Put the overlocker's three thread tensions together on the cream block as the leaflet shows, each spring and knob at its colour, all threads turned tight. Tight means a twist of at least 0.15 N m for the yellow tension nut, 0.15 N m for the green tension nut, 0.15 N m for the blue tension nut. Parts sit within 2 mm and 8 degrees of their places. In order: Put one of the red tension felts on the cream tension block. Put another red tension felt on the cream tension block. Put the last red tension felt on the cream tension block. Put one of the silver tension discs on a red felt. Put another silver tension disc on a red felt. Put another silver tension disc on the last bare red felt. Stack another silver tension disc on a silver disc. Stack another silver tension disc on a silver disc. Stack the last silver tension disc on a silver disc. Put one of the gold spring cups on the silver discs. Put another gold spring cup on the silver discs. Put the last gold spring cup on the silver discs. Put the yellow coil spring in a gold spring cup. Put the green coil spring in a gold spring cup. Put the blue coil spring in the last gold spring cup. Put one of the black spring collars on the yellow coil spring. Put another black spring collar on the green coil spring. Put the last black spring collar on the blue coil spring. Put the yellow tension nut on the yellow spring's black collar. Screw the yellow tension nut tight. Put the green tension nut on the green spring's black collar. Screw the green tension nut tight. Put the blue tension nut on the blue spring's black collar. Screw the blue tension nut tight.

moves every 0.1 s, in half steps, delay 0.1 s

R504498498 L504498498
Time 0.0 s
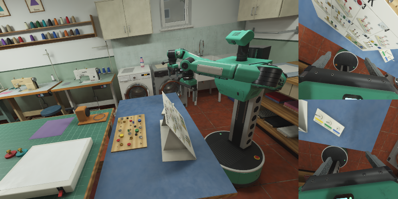C525 R545608577501600501458500591110e583568660 L550604460501600500458500591110e625562407

R504494498 L504494498
R502484499e498486496 L504486498e496490502
R503472501e499472498 L503472501e496476502
R504460500e497460499 L503460501e496462502
R504450500e496452497 L504450500e496456502
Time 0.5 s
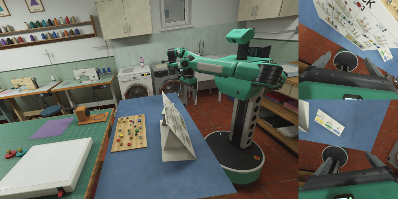C525 R545602577501600501458500591110e583564660 L550599460501600500458500591110e625557407

R504440498e497446495 L504442498e497452504
R504446498e497450495 L504446498e497454504
R504452498e498454496 L504452498e497458504
R502460499e496458497 L502460499e496462502
R502454499e496456497 L502456499e496460502
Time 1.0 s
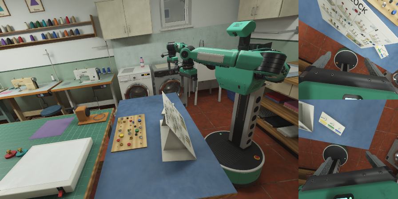C525 R545590577501600501458500591110e583552660 L550586460501600500458500591110e626545407

R502452499e496452497 L502454499e496456502
R504450498e498452496 L504452500e498456501
R504454498e498454496 L504454500e498458501
R504458498e498456496 L504456498e496460502
R504458498e498456496 L504458498e496462502
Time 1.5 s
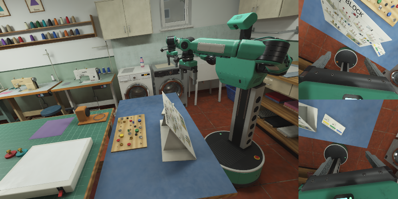C525 R545578577501600501458500591110e583540660 L550575460501600500458500591110e626533407

R504458498e498458496 L504460498e496462502
R504458500e496460497 L504460498e496464502
R504460500e497458499 L504460498e496462502
R502470499e497460499 L504468498e496466500
R502482499e497474499 L504482498e496480500
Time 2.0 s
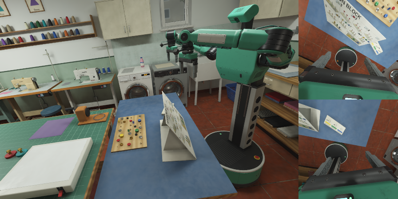C525 R545568577501600500458500591110e583529660 L550565460501600500458500591110e626523407

hold
hold
L503498501
hold
hold
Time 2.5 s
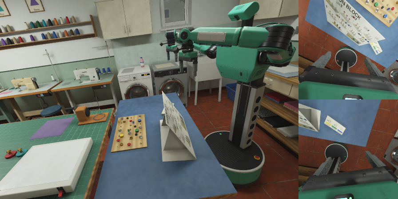C525 R544568577501600501458500591110e583528660 L550565460501600500458500591110e625522407

B502500503
L504498498 B508502512
B516504526
B525506540
B533508551
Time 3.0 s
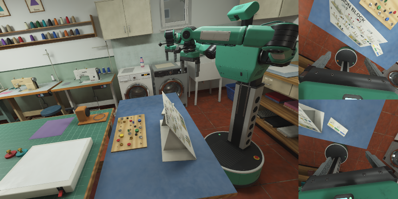C525 R538568564500600500452500588110e569528649 L551564448501600500452500588110e629523399

B539511561
B543513569
B546514575
B548514578
B548514578
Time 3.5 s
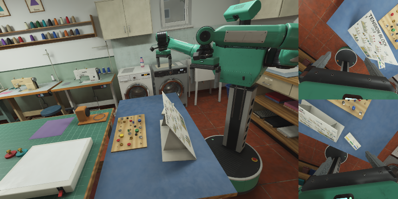C525 R518568509501600501432500573110e528528601 L560564400501600500432500573110e649522373

R504498500 B546513574
B543512569
B538510560
B532509551
B524506538
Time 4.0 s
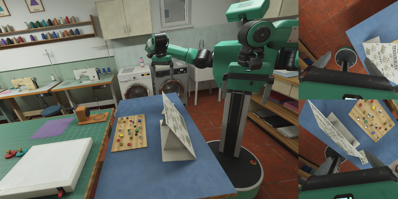C525 R513568456500600501416500555110e501529548 L579565359501600501417500555110e671522355

B515504524
B506501511
hold
hold
hold
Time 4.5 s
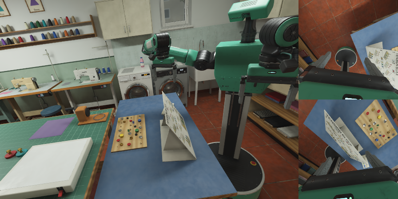C525 R513567447500600501414500551110e497529537 L584564354500600500414500551110e676522352

hold
hold
hold
hold
hold
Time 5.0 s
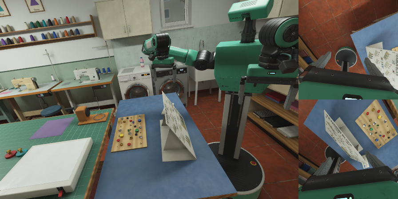C525 R513568446500600501414500551110e497529537 L584565353501600501414500551110e676522352

hold
hold
R485510506500506500460
R462522513500512500460e492540511
R431540524500522500460e492556520
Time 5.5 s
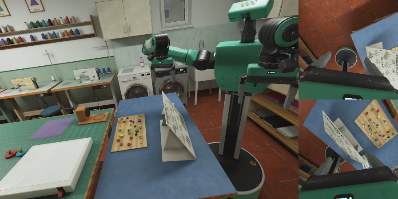C525 R509570447500600501416500554087e497532539 L584565353501600501414500551110e676522352

R410552531500530500460e497556529
R400558533500532500465e501550533
R399558532499532503500e501550524
R399558532499532503500
R398558532501532502500
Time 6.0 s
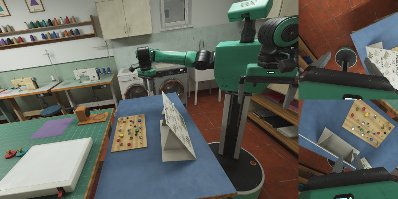C525 R483585455501600500434500576034e497547547 L584565353501600501414500551110e676522352

R398558532501534502500
R398560532499534503500
R398560532499532503500
R399558532499532503500
R407554530499530503500
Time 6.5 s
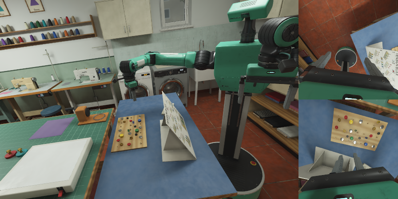C525 R456602464501600501460500591034e497551548 L584564353501600501414500551110e676522352

R421550525499526503500
R443544516499520503500
R466536508499516503500
R487520505
hold
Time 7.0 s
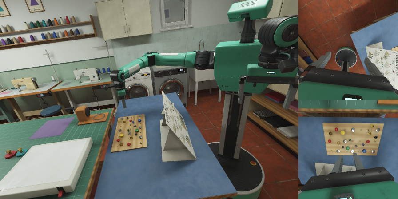C525 R442613468500600500476500597034e496551545 L584565353501600501414500551110e676522352

R503496501500500500500
hold
hold
hold
hold
R504496500
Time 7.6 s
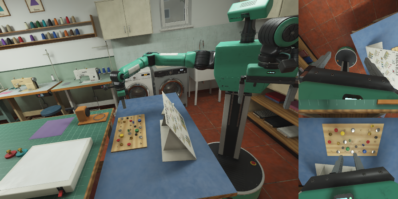C525 R442613468500600500476500597034e496551545 L584564353501600501414500551110e676522352

R506494499
hold
hold
hold
R502514517
R500534531
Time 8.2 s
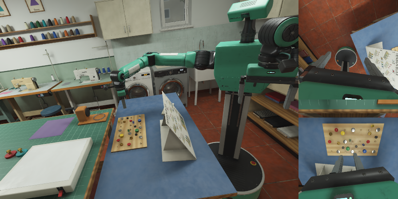C525 R442614468500600500476500597034e496552546 L584565353501600501414500551110e676522352

R500556547
R500568556
R498576562
R498576562
R498574562
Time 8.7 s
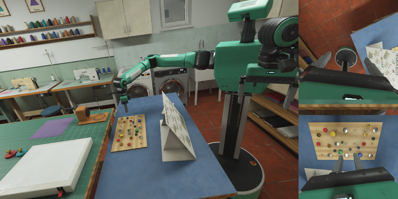C525 R441632482500600500476500597034e499558554 L584564353501600501414500551110e676522352

R499576564
R498574562501500502500
R498574562
R499570555
R500564547
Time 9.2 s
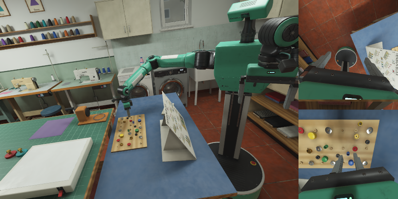C525 R440652498500600501475499597034e502561559 L584564353501600501414500551110e676522352

R500550531
R500538518
R502518508
hold
R503496501
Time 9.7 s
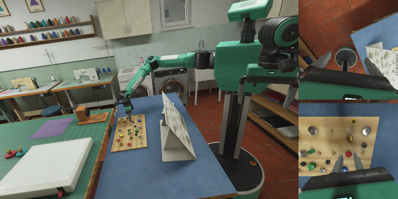C525 R439661503500600501475499597034e502561558 L584565353501600501414500551110e676522352

hold
R503500501500502500500
R503510501500510500500
R504518503500516500500
R502520504500512500500
R503518501500506500500
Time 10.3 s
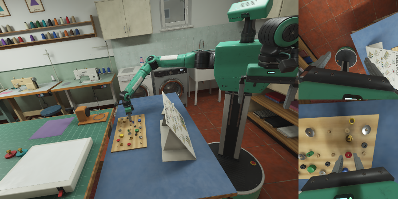C525 R439664503500600501483499598034e500561556 L584564353501600501414500551110e676522352

R503510501
hold
hold
hold
R503496501500500500466
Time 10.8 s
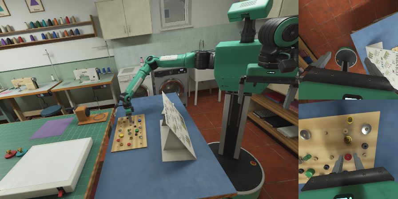C525 R439666504500600501484499599034e500560555 L584564353501600501414500551110e676522352

hold
hold
hold
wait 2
R504478500
R508460503
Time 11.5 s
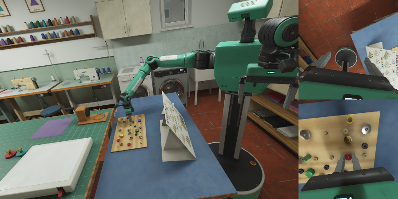C525 R439665503500600501484499599023e500561555 L584565353501600501414500551110e676522352

R531450513500504500500e526504547
R560452525500508500500e542504568
R593462537500512500500e558506583
R618472545500516500500e573506590
R629478546500516500500e585508591
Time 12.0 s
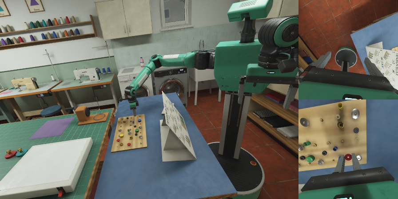C525 R457655511499600501492499600023e514562575 L584565353501600501414500551110e676523352

R633480544500516500500e587504581
R634482541499516498500e589502573
R635482539499516498500e589496564
R635480534499516498500e590490557
R635482532501516497500e593488554
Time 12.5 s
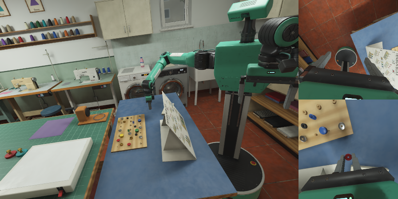C525 R490650521499600501507500600023e539562595 L584565353501600501414500551110e676523352

R628486517501516497500e576488539
R615492504499514498500e561492527
R586506496499510498500e533498512
R557516493499508498500e514504506
R529514496e500504500
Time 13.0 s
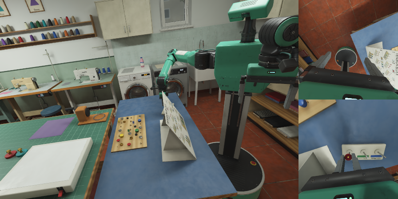C525 R515650523500600501518500598023e553561601 L584565353501600501414500551110e676523352

R513504498
hold
hold
R503498501
hold
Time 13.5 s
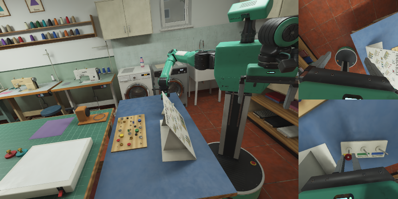C525 R517650523500600500519500598023e553561601 L584564353501600501414500551110e676523352

R501500502
hold
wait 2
R502500504
R503504505
R503510505
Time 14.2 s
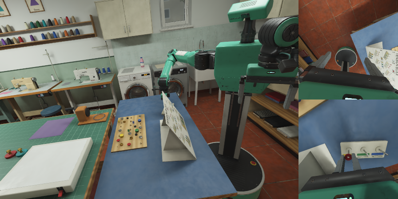C525 R516651523500600500519499598023e553561602 L584564353501600501414500551110e676523352

R503514501
R503518501
R503524501
R502540499e480514492
R503560501e472524485
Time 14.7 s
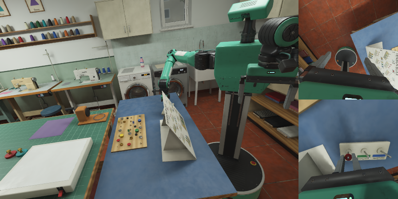C525 R517657524500600501519499598023e550562600 L584564353500600501414500551110e676523352

R500548500e476518488
R501522502e487508493
R502506499
hold
hold
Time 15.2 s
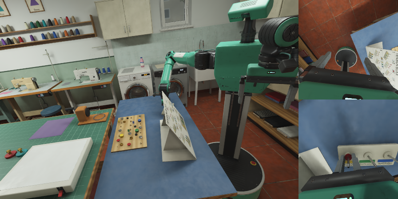C525 R517664524500600501518500598023e548564599 L584564353500600501414500551110e676523352

hold
R503500501500500500510
hold
hold
hold
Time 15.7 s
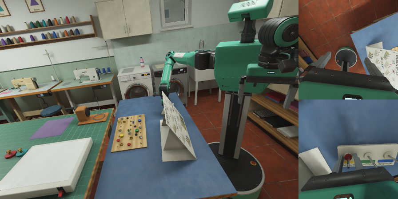C525 R517664524500600501518500598033e547564599 L584565353501600501414500551110e676523352

R503486501
R503468501
R503446501e520488508
R503432501e530486514
R483434502e514486506
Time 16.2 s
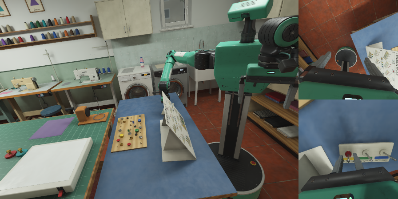C525 R517655523500600500518500598033e552562601 L584564353501600501414500551110e676522352

R451452501e487492496
R412472496e453506479
R381492487e426516466
R367504474e406514452
R368506458e393514436
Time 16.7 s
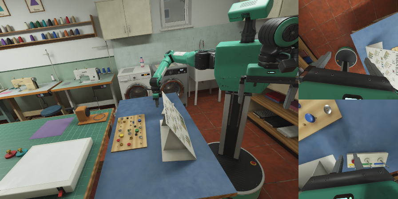C525 R492649521500600500519500598033e539563595 L583565353501600501414500551110e676523352

R380506438e390506426
R394508417e387502412
R405510398e387496398
R416510388
R428510382
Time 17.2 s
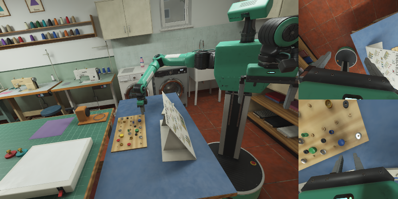C525 R464652498501600501519499598033e511562571 L584565353501600501414500551110e676522352

R436510376
R443510372
R448508369
R456508367e444492356
R463508366e457494351
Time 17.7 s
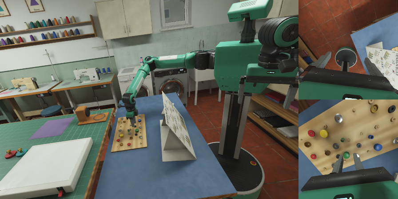C525 R450656464501600501519499598033e492559537 L584565353501600501414500551110e676522352

R469506370
R479510380
R486516404
R494522431
R497520463
